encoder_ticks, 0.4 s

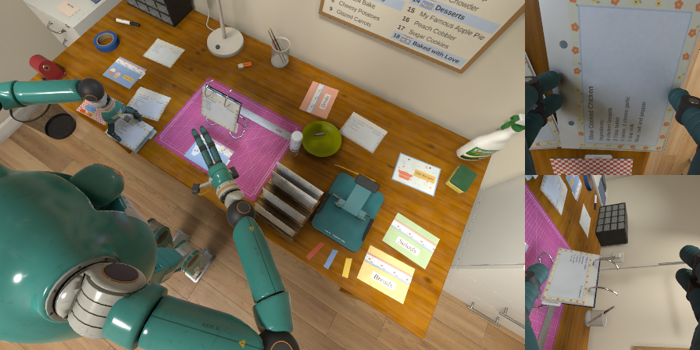R joints 26 84 -39 132 3 9 73, 390 -128 283, 45 88 -15, 17 8 98, 119, tips 0 -69 146, 12 67 147, -12 67 147. L joints 34 67 -44 114 66 -83 50, 362 315 36, 0 0 -100, -100 -3 0, 98, tips 0 61 146, 12 -54 147, -12 -55 147. Torso joints 484. Base. Camera 212 -457 948, 28 20 -94, 54 -84 -1
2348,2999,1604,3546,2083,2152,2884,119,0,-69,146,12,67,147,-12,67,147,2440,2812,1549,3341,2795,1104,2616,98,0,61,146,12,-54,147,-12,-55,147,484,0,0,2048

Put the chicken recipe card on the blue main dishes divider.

2348,2999,1604,3547,2083,2151,2884,119,0,-69,146,12,68,146,-12,68,146,2429,2800,1539,3327,2777,1120,2611,83,0,50,147,12,-46,148,-12,-46,147,484,0,0,2048
